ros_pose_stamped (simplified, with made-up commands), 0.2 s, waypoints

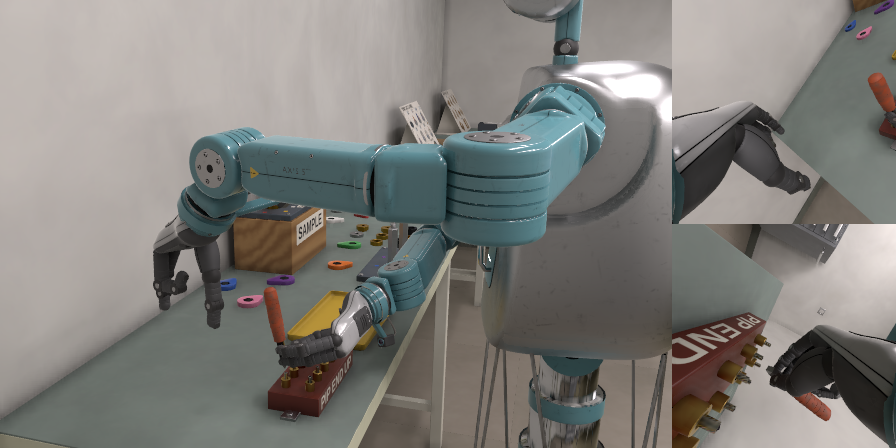R 398 293 84, 89 36 -30, -36 93 5, 4, tips 16 37 124, 21 55 125, 3 55 124. L 461 455 207, 0 0 -100, -95 32 0, 51, tips 15 -1 125, 15 -92 125, 6 -44 74. Base. Camera 30 1143 517, 32 -92 -25, -94 -33 0
right_pose: {position: {x: 0.3978, y: 0.2931, z: 0.0840}, orientation: {x: -0.134, y: 0.795, z: 0.127, w: 0.578}}
right_gripper: {position: 0.0036}
right_thumb: {thumb_x: 0.0161, thumb_y: 0.0367, thumb_z: 0.1243}
right_index: {index_x: 0.0208, index_y: 0.0552, index_z: 0.1252}
right_middle: {middle_x: 0.0033, middle_y: 0.0553, middle_z: 0.1243}
left_pose: {position: {x: 0.4606, y: 0.4549, z: 0.2068}, orientation: {x: 0.583, y: -0.812, z: -0.001, w: 0.002}}
left_gripper: {position: 0.0513}
left_thumb: {thumb_x: 0.0152, thumb_y: -0.0015, thumb_z: 0.1246}
left_index: {index_x: 0.0151, index_y: -0.0920, index_z: 0.1253}
left_middle: {middle_x: 0.0062, middle_y: -0.0436, middle_z: 0.0742}
base: {forward: 0.0000, left: 0.0000, turn_left: 0.000}

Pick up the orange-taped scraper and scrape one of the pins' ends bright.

right_pose: {position: {x: 0.3980, y: 0.2937, z: 0.0796}, orientation: {x: -0.139, y: 0.792, z: 0.128, w: 0.581}}
right_gripper: {position: 0.0000}
right_thumb: {thumb_x: 0.0208, thumb_y: 0.0707, thumb_z: 0.1073}
right_index: {index_x: 0.0194, index_y: 0.0310, index_z: 0.1123}
right_middle: {middle_x: 0.0046, middle_y: 0.0458, middle_z: 0.1195}
left_pose: {position: {x: 0.4606, y: 0.4549, z: 0.2069}, orientation: {x: 0.583, y: -0.812, z: -0.001, w: 0.002}}
left_gripper: {position: 0.0512}
left_thumb: {thumb_x: 0.0153, thumb_y: -0.0015, thumb_z: 0.1246}
left_middle: {middle_x: 0.0062, middle_y: -0.0436, middle_z: 0.0743}
base: {forward: -0.0002, left: 0.0000, turn_left: 0.000}
